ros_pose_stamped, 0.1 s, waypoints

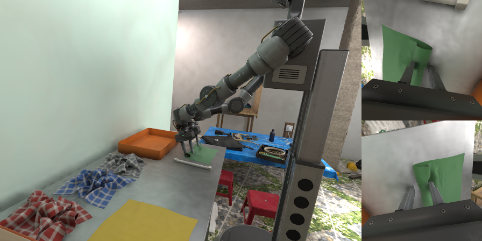R 487 -108 21, -35 -1 -94, -94 -3 35, 37. L 482 30 21, -35 -1 -94, 94 3 -35, 36. Base. Camera 143 1082 452, 35 -91 -21, -92 -38 8
right_pose: {position: {x: 0.4868, y: -0.1080, z: 0.0213}, orientation: {x: 0.707, y: -0.685, z: -0.123, w: 0.127}}
right_gripper: {position: 0.0369}
left_pose: {position: {x: 0.4817, y: 0.0296, z: 0.0212}, orientation: {x: -0.684, y: -0.707, z: 0.128, w: 0.124}}
left_gripper: {position: 0.0362}
base: {forward: 0.0000, left: 0.0000, turn_left: 0.000}

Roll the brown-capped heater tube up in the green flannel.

right_pose: {position: {x: 0.4841, y: -0.1080, z: 0.0181}, orientation: {x: 0.709, y: -0.680, z: -0.129, w: 0.135}}
right_gripper: {position: 0.0322}
left_pose: {position: {x: 0.4800, y: 0.0296, z: 0.0191}, orientation: {x: -0.684, y: -0.706, z: 0.133, w: 0.125}}
left_gripper: {position: 0.0318}
